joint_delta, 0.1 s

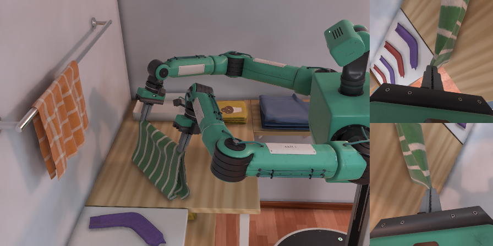R joints 94 28 -81 67 89 -75 -91, 802 -156 994, 33 28 -90, 70 56 44, 2. L joints 102 19 -91 96 77 -102 23, 625 62 994, 35 28 -90, -70 -56 -44, 2. Torso joints 527. Base. Camera 458 1233 1807, 11 -85 -51, -99 -9 -6

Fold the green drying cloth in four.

R493539490554502526516499 L510487476523502510540499 B500500500
